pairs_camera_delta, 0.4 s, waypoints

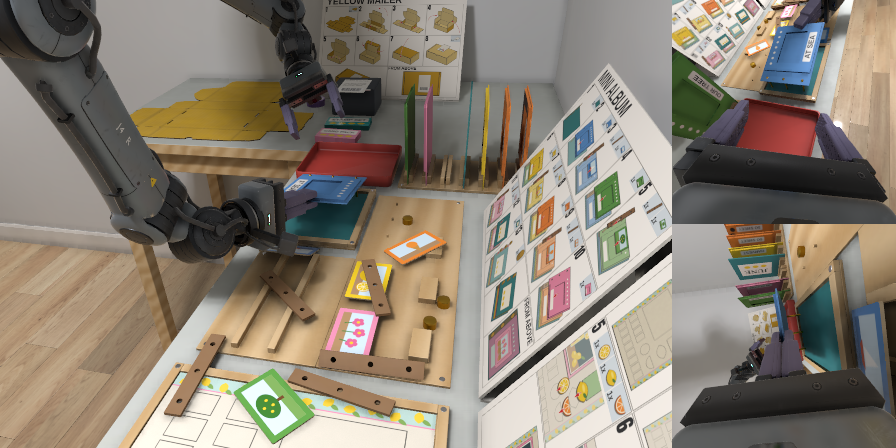R -48 -41 831, 63 -27 73, 1 94 34, 5. L -40 -211 1045, 26 88 -41, -89 38 25, 94. Base. Camera 463, -5 -86 -52

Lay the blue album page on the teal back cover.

R: position x=+1 y=+7 z=+9 rotation rx=-5.1 ry=-0.6 rz=+1.5 grip=-5 | base forward=+0 left=+0 turn_left=+0.0
